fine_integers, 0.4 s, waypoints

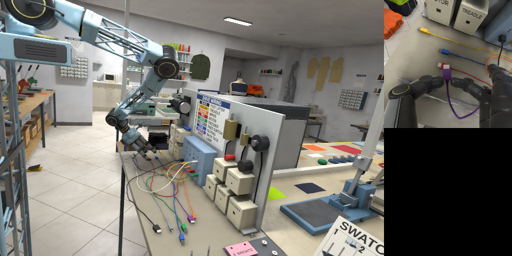R 535 291 69, 62 3 -78, 23 -96 15, 12, tips 0 -20 158, 30 98 175, 0 15 160, -30 95 176. Base. Camera 230 -982 565, 43 87 -24, 90 -41 11
53510,29074,6922,28778,4189,10154,1218,0,-2013,15846,3034,9817,17529,0,1535,16050,-3034,9474,17605,0,0,0

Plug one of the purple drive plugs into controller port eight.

57851,23274,14934,28761,1683,9944,0,0,-145,14666,3034,9837,17519,0,-1286,14077,-3034,9479,17600,3,-1,-2
